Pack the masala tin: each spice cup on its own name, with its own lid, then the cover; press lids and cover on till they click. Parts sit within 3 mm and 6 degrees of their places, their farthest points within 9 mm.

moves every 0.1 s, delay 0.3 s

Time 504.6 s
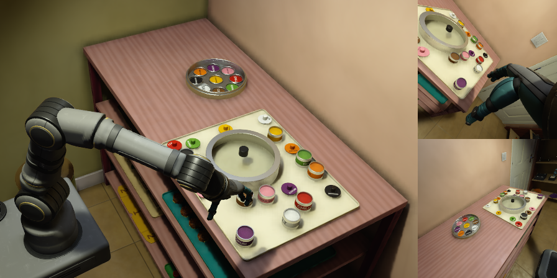C542 R525724438500600500583500555080t513490603i518589604m503590605e431667443

hold
B502502500
B508508499
B516516497
R501500503 B524525496
B531532495
B537537494
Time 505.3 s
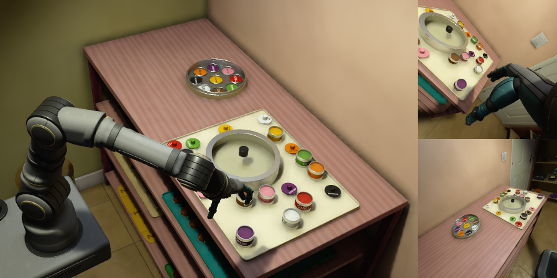C542 R526724440500600500584500555080t513490603i518589604m503590605e432667445

B542541493
B545545493
B546547492
B546547492
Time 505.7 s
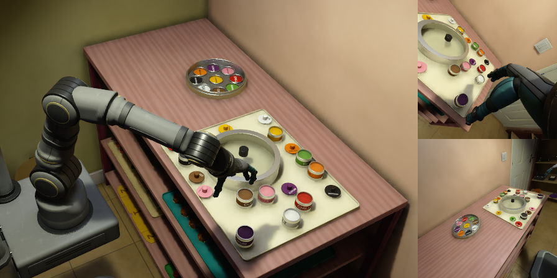C542 R530724458500600500584500554080t513490603i518589604m503590605e435667463

B545545493
B543543493
B539539494
B533533495
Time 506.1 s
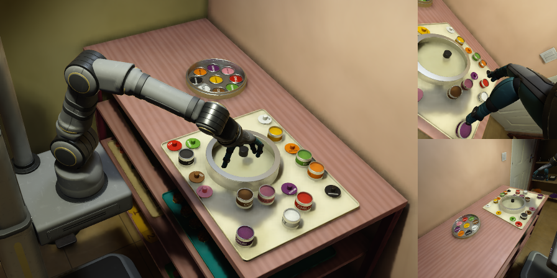C542 R536724483500600500586500552080t513490603i518589604m503590605e441667489

B526526496
B518519496
B511511498
hold
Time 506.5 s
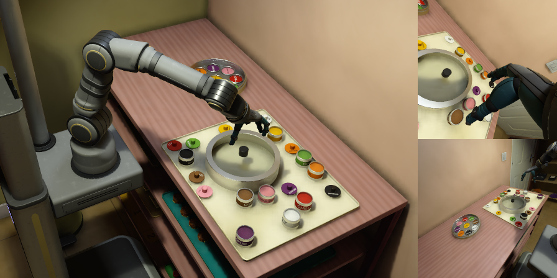C542 R541724503500600500586500550080t513490603i518589604m503590605e447667512

hold
hold
hold
hold
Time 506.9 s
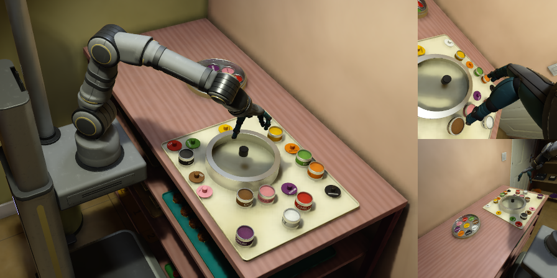C542 R543724508500600500587500550080t513490603i518589604m503590605e449667519

R492495505501496500500t500504501i500496501m500496500
R481490510502492501500t500510501i500490501m500490500
R466489517504486501500t500511501i500494501m500488500
R456492522505482502500t500505500i500495500m500495500
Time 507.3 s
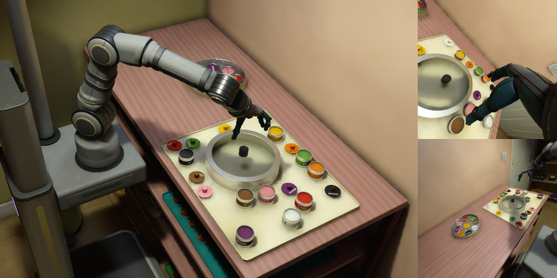C542 R543724508500600500587500550080t513490603i518589604m503589605e449667519

R450496525506479503500t500503500i500496500m500496500
R448500526505478504500t500514501i500491501m500495500
R449511525505479504500t500502500i500499500m500498500
R452524524505479504500t500510500i500495500m500497500
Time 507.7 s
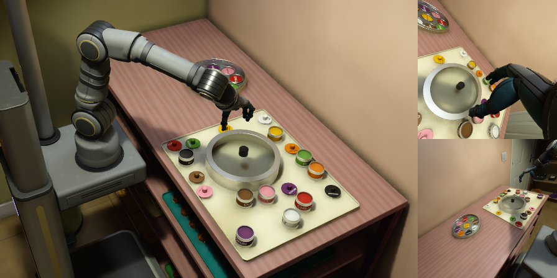C542 R530720514499600505577498564067t513500605i518580606m503579605e442666521

R459539521505481504500t500495499i500502499m500501500
R467549518504482504500
R475556514503484504500
R480560511503485504500
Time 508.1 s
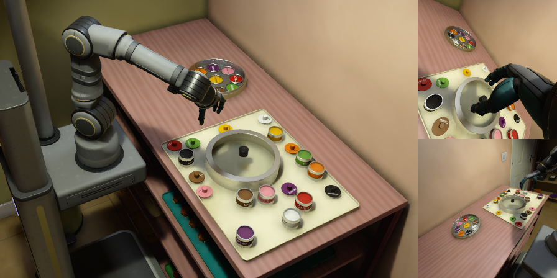C542 R512725524493599510557496582053t513508605i518574606m503575605e433665524

R483561509503487504500
R486559507502488503500t500499500
R490552505501490502500
R493542504501492502500
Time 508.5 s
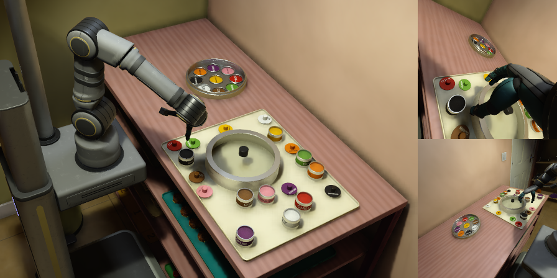C542 R503746529487598512540494591061t513503604i518577605m503576605e436665523

R496526502501495501500
hold
hold
hold
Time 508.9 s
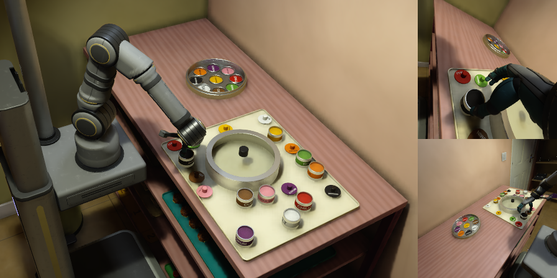C542 R499764531482598513529493595062t513502604i518577605m503576605e448667520

hold
hold
hold
R502499500
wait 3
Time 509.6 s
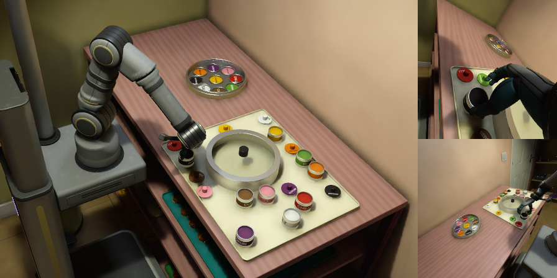C542 R499765531482598512528493596062t513502604i518577605m503576605e450668519

R500511500
R500521500t500504500i500497500m500497500
R501523500t500509500i500491500m500492500
R501517500t500506500i500496500m500498500
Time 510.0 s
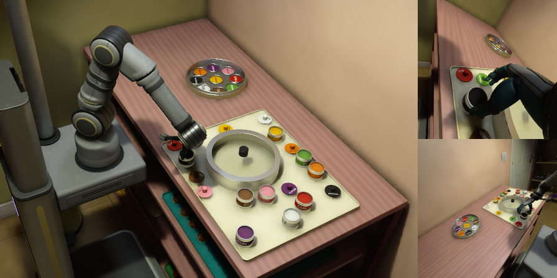C542 R499765531482598512528493596062t513502604i518577605m503576605e451668519

Rt501524497i500484499m500492499
Rt500503500i500496500m500496500
Rt500497500i500501500m500495500
Rt502519497i499486498m500495499
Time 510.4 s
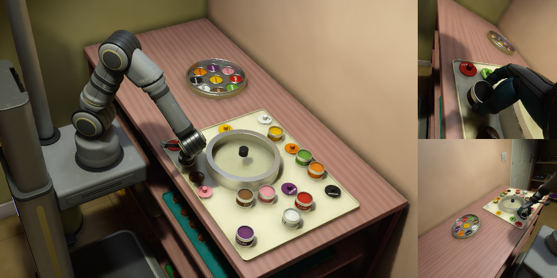C542 R499772531482598513528493596050t513509604i518570605m503572605e456670518

Rt504541486i499473493m500489497
R500499500t507553473i499464487m500483495
R500492500t505547478i499467489m501486496
R501483502t504542483i499470491
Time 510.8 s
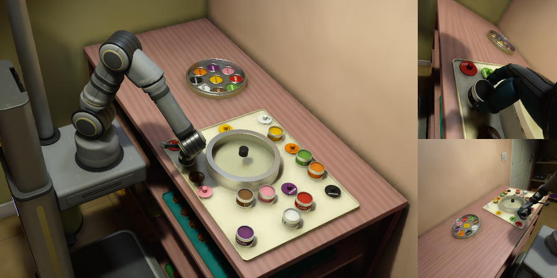C542 R499773531482598512528493596043t513512604i518568605m503567605e456670518

R501473511t504535488i499475494m501489497
R501467524t503528492i500480496m500492498
R501469540t502520496i499485498m500494499
R501476552t502513498i499490499m500497500
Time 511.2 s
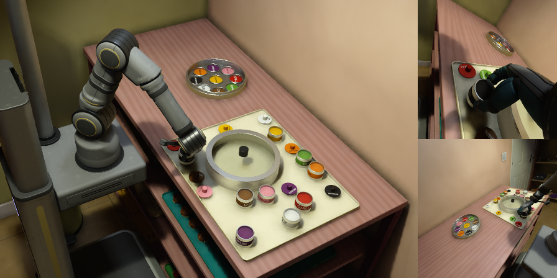C542 R499769532482598512528493596041t512513604i518568605m503567605e454669518

R501486559t501510499i500492500m500498500
R501492562t501508499i499493500m500499500
R501496563t501507500i500494500
R502498563t501510499i499493499
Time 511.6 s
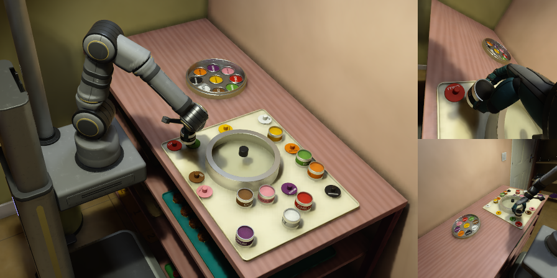C542 R500759546482598512528493596043t513512605i518568605m503568605e445666523

R502500564t501517497i500489498m500496499
R502500564t502527494i499482497m501493499
R501500564t503533490i499477495m501490498
R501499563t503531491i499478495
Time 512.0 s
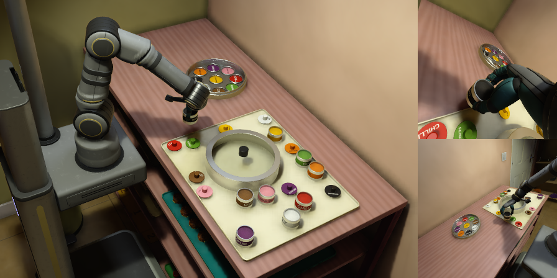C542 R501758569482598512528494596044t513511605i518568605m503568605e444666526

R502500563501500500500t503527493i499481496m500492498
R502500564t502522495i499484498m500494499
R502500564t502517497i500487498m500496499
R502500564t501513498i500490499m500497500
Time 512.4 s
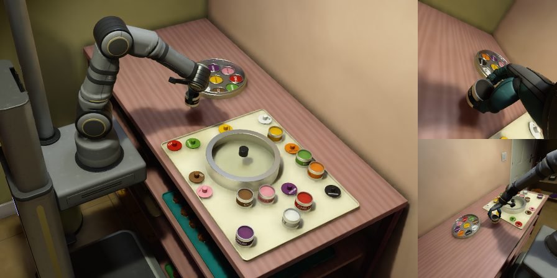C542 R502758592482598512528494596042t512513605i518568605m504567605e450667530

R502500563t501510499i500492500m500498500
R503502563t501508499i499493500m500499500
R503504561
R502506558t501514498i499489498m501497499
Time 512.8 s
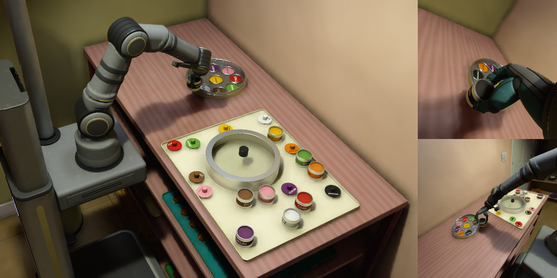C542 R503758615481598512528493596043t513512605i518568605m503568605e458671537

R502507548t501521496i500484497m501494499
R502507537t502531491i500478495m501490498
R502505522t503530492i499480496m500491498
Rt503527494i499482497m500493499
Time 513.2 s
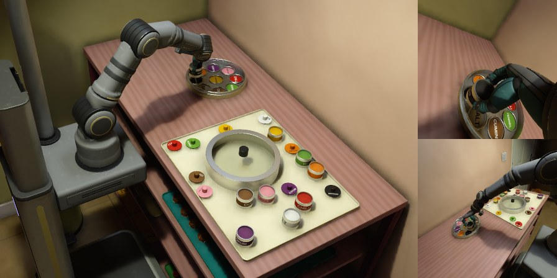C542 R505759637481598512528493596043t513512605i518568605m503568605e465679549

Rt503522495i499484497m500494499
Rt502517497i499488498m500496499
Rt502513498i499490499m500497500
Rt502510499i499492500m500499500
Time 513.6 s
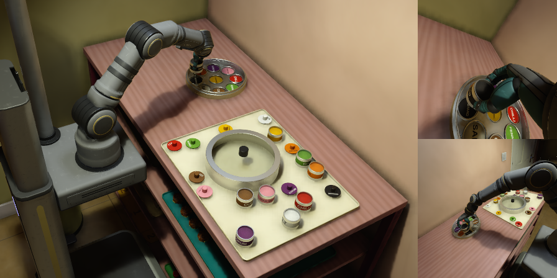C542 R505761644482598512528493596042t512512605i518568605m503567605e467684556

Rt501508499i500494500
Rt501509499i500492499
R501499498t501515497i499489498m500496499
Rt502524495i499483497m501493498
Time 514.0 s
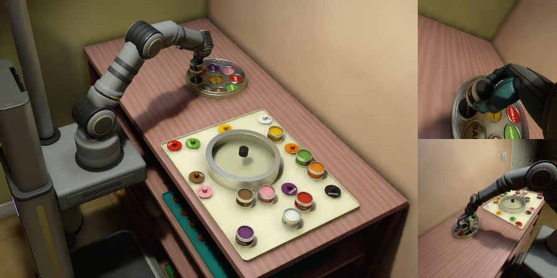C542 R505761644482598512528493596044t513512605i518568606m503568605e467684556

Rt502528493i499481496m501492498
hold
Rt502526494i499482497m500493499
Rt502523495i500484497m500494499
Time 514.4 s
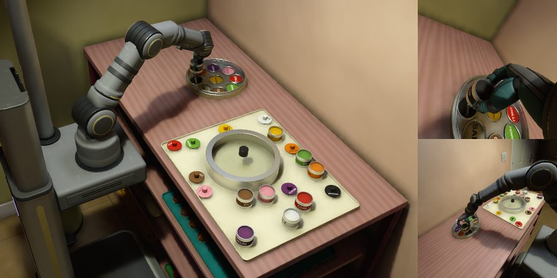C542 R505761644482598512528493596043t513512604i518568605m503567605e467684556

R500505499499500500500t501518497i500487499m500496500
R501517497498500499500t501514498i500490499m500497500
R501525496497500499500t501511499i499492500m500498500
R501525497t501509499i499493499
R500519498t501511499i499491499
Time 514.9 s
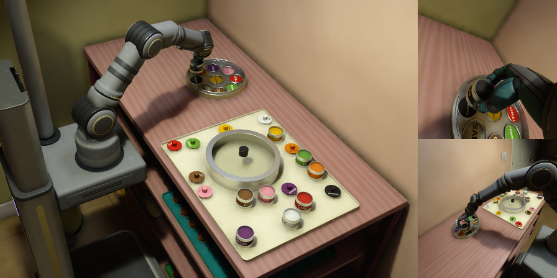C542 R505761644482598512528493596043t513512604i518568605m503567605e467684556

R500514499t501516497i500488498m501496499
R501509499t500508499i500494499m500498499
R501506500t500500501i500501500m500501500
Rt500499500
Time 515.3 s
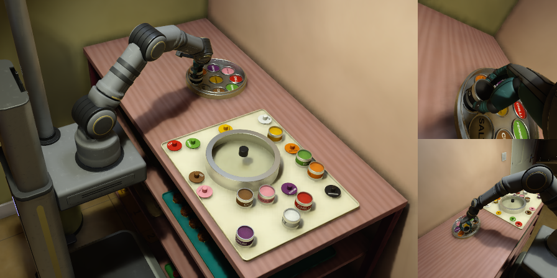C542 R505770643483598509528496596044t513512605i518568605m503568605e469687557

Rt500499500i500502500m500502500
R500500499t500498499i500502500m500503500
Rt500497500i500503500m500503500
Rt500494500i500505500m500504500
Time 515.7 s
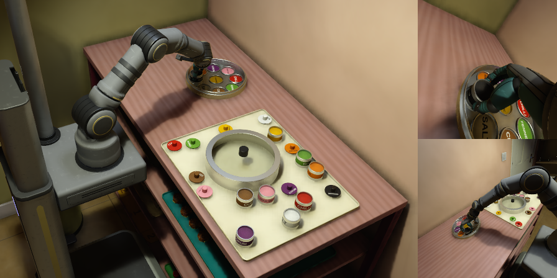C542 R506773643483598509528496596046t512510605i518570605m503569605e470688558

Rt500496500i500503500
Ri500501500
R501493499
R501482498
R504471491501501499500t500497500i500503500m500503500
R508464479
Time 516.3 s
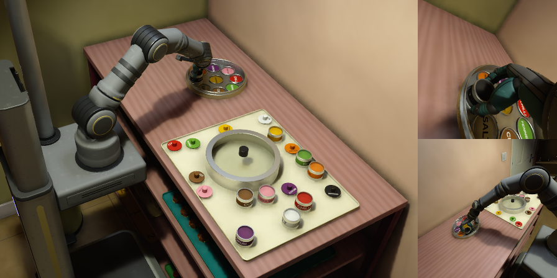C542 R505773643483598510528496596057t512505604i518574605m503574605e471688558

R514466464501502498500i500502500
R519473453
R522483446500502498500
R524490442500502498500
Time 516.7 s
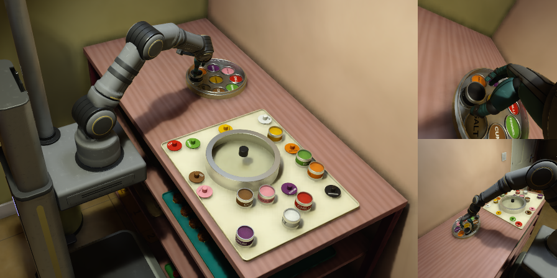C542 R507763639484598511529494596061t512502605i518577605m503576605e468683554

R524495441500502498500
R524498441500502498500
R524499442500502498500
R524500442501502498500
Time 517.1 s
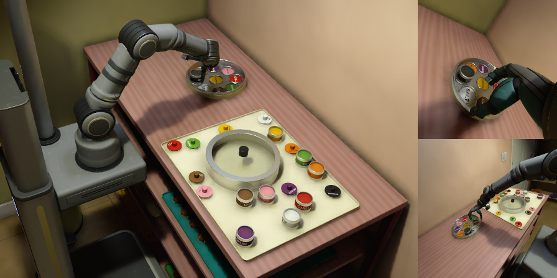C542 R514757619487598512531493595062t512502605i518577605m503576605e465676543

R524500441501502497500
R524500441
R523500442500502498500
R523500442500502498500
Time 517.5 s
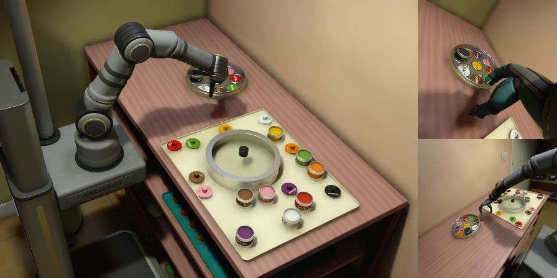C542 R522756598490599513533491594062t512502605i518577605m503576605e463673534

R523500442500502498500
R524500441500502498500
R524500442500502498500
R524500442500503497500
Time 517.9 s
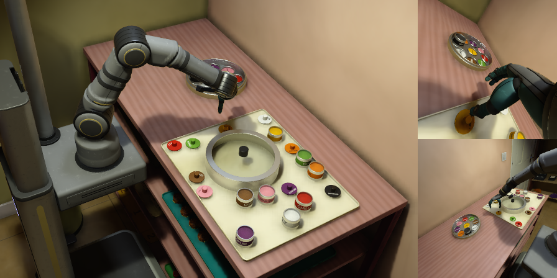C542 R530756576494599514535489593062t512502605i518577605m503576605e462672527

R524500442500503497500
R524500441500502497500
R524500441500502498500
R524500442501502498500
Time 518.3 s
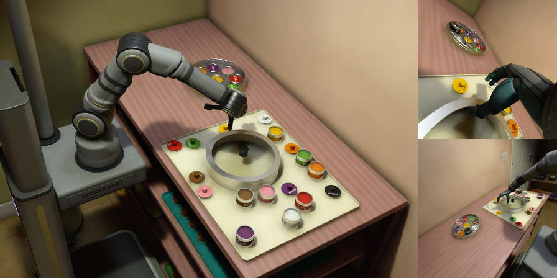C542 R538756555497599514538488592062t512502605i518577605m503576605e464673522

R524500442501503498500
R524500442500503497500
R524502442500503497500
R524504442500502497500
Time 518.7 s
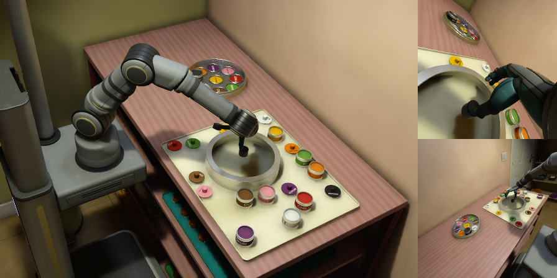C542 R546756533500599515539486591062t512502605i518577605m503576605e469677515

R523509444500502498500
R522514446500502498500
R518517454500502498500
R514518464500502498500
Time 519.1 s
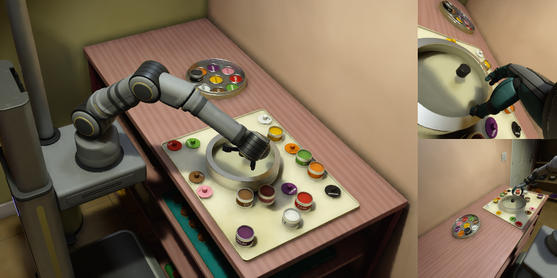C542 R554757512504599515542484590062t512502605i518577605m503576605e475684507

R509515477
R505509489500501499500
R502503497
hold
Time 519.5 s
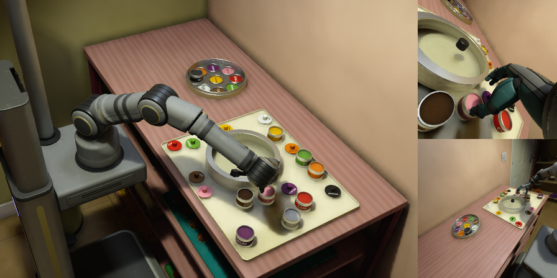C542 R559763496506599515543483589062t512502605i518577605m503576605e481696499

hold
hold
hold
R500500502
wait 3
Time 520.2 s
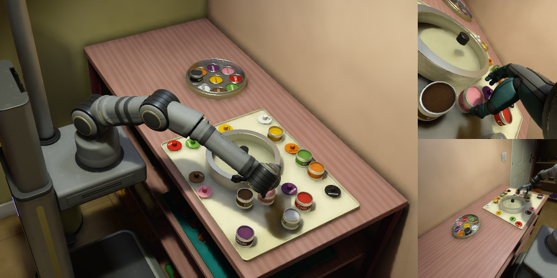C542 R560765494507599515544483588062t512502605i518577605m503576605e482699497

R500511501
R499522501t500503500i500497500m500497500
R499524501t500508500i500492500m500492500
R500518500500500499500t501505500i500497500m500498500
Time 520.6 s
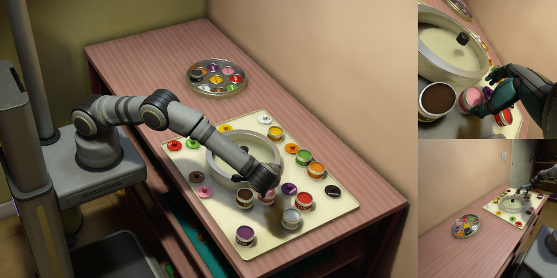C542 R560765494507599515544483588062t512502605i518577605m503576605e482699497

R500509500t502524497i499485499m500492499
Rt500503500i500496500m500496500
Rt500497500i500501500m500495500
Rt501519496i500486498m500494499
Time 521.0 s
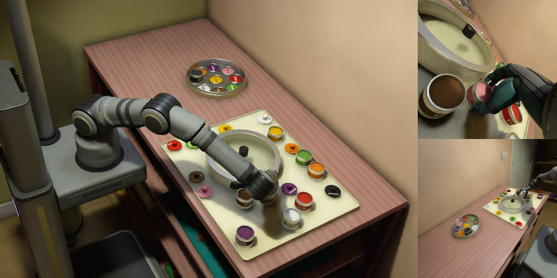C542 R560772495508598516544483588051t513508605i518571605m503572605e483702496

Rt504542485i499473493m501488497
R500498500t507554472i499463487m501482495
R500489501t505548477i499467489m501484495
R500477501t504544482i499469491m501484496
R500461501t503537487i498474494m501486497
